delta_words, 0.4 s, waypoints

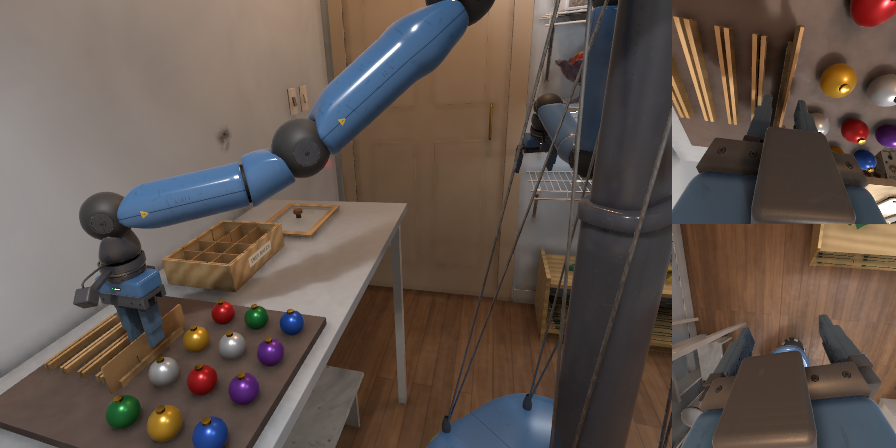R 632 397 1345, 3 94 34, 100 0 -9, 94. L -373 412 586, 0 100 0, 94 0 -34, 34. Base. Camera 477, -4 37 93, 100 9 0

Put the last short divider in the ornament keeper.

R right 0 L left 1 down 1 tipaway 0 close 34 B500500500
